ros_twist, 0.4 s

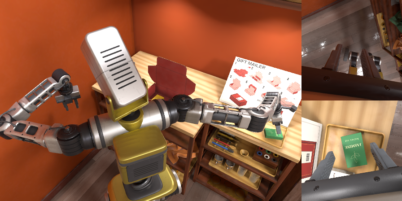R -9 -797 83, -22 -34 -91, -84 54 0, 76. L 390 215 234, 14 0 -99, 0 -100 0, 40. Base. Camera -540 129 1036, 69 -25 -67, -36 -93 -2

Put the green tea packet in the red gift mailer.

right_twist: {linear: {x: 0.001, y: 0.004, z: -0.076}, angular: {x: 0.00, y: 0.00, z: 0.02}}
right_gripper: {position: 0.073}
left_twist: {linear: {x: 0.000, y: 0.000, z: 0.000}, angular: {x: 0.00, y: 0.00, z: 0.00}}
left_gripper: {position: 0.040}
cmd_vel: {linear: {x: 0.000, y: 0.000}, angular: {z: 0.000}}
